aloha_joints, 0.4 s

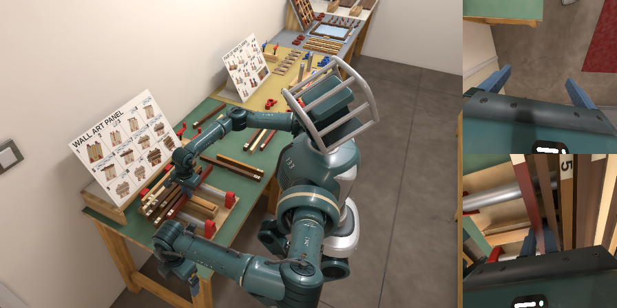R joints 87 1 -90 67 -93 89 -10, 501 51 85, 0 0 -100, 97 -25 0, 15. L joints -2 117 3 104 117 -84 78, 370 448 230, 0 -1 -100, -90 43 0, 110. Torso joints 321. Base. Camera 143 794 1059, 17 -71 -68, -97 -24 1
[-0.033, 2.051, 0.050, 1.815, 2.046, -1.467, 1.369, 1.00, 1.522, 0.018, -1.573, 1.167, -1.617, 1.547, -0.168, 0.14, 0.321, 0.000, 0.000, 0.000]

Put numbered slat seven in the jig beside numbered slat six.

[-0.036, 2.051, 0.051, 1.814, 2.047, -1.467, 1.369, 1.00, 1.521, 0.014, -1.574, 1.142, -1.618, 1.544, -0.188, 0.00, 0.321, 0.000, 0.000, 0.000]
